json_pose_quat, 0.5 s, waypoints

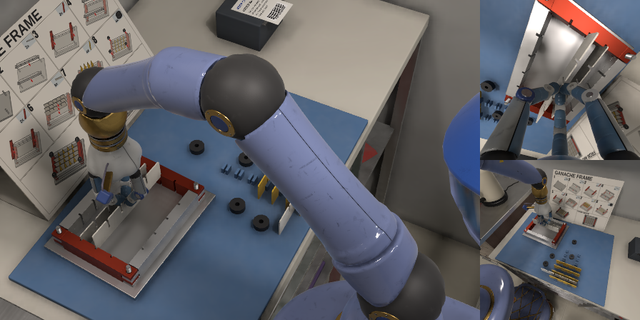R 554 -50 892, -4 1 -100, 100 -6 -4, 0, tips 0 -10 147, 6 4 146, -6 4 146. Base. Camera 6 505 1912, 31 -55 -78, -88 -48 -2
{"arm": {"position": [0.554, -0.050, 0.892], "rotation": [0.015, -0.727, -0.687, 0.011], "gripper": 0.000, "thumb": [0.000, -0.010, 0.147], "index": [0.006, 0.004, 0.146], "middle": [-0.006, 0.004, 0.146]}, "base": [0.000, 0.000, 0.000]}

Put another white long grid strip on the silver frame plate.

{"arm": {"position": [0.554, -0.050, 0.880], "thumb": [0.000, 0.001, 0.141], "index": [-0.008, -0.004, 0.137], "middle": [0.007, -0.004, 0.138]}}
